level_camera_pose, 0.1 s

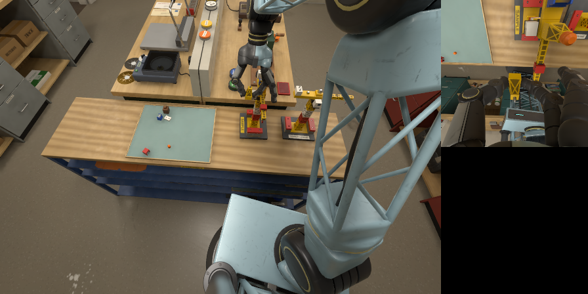R 111 532 543, -3 97 -25, 99 1 -11, 20, tips 0 -23 176, 30 95 176, 0 21 178, -30 95 176. Base. Camera 1698, 0 87 49, 100 0 0
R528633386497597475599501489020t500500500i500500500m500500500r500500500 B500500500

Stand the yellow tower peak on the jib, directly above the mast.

R543632387497597474599500489006t500511495i500501500m500482493r500499500
